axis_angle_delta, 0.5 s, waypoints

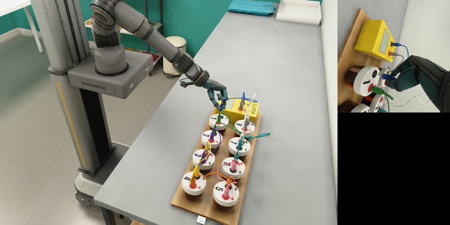R 573 -69 123, 49 -49 -72, 71 71 0, 1, tips 14 29 104, 13 47 106, 6 37 54. Base. Camera 691 -861 730, -30 71 -63, 92 38 -1

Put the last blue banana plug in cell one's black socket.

position: 0.5 -0.3 -0.8; rotation: 0.92 0.38 -0.01 2.5; gripper: 0.1; thumb: 0.0 0.6 -0.1; index: 0.1 -0.6 -0.2; middle: 0.0 0.0 0.0
base: 0.0 0.0 0.0
